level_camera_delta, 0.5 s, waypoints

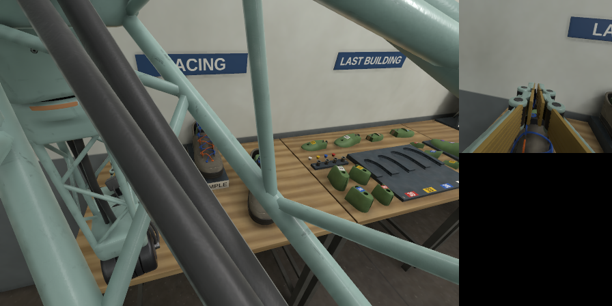R -321 393 525, -43 0 90, 90 1 43, 5. Camera 585, 2 56 83, 100 -3 0

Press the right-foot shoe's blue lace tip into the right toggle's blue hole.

R500505502500500500495
